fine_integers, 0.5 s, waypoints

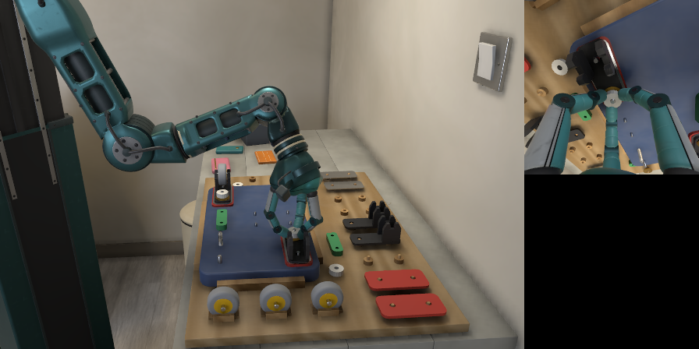R 437 229 876, 0 0 -100, -97 24 0, 18, tips 0 -17 150, 17 10 151, -14 8 150. Base. Camera 826 -433 1323, -53 75 -40, 82 57 -1
43690,22892,87555,-19400,24684,-16,1833,0,-1662,15033,1688,974,15079,-1410,814,15026,0,0,0

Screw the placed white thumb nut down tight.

43629,22696,87631,-19385,24697,-49,2222,0,-1911,15091,1859,1115,15133,-1553,839,15052,3,0,-4
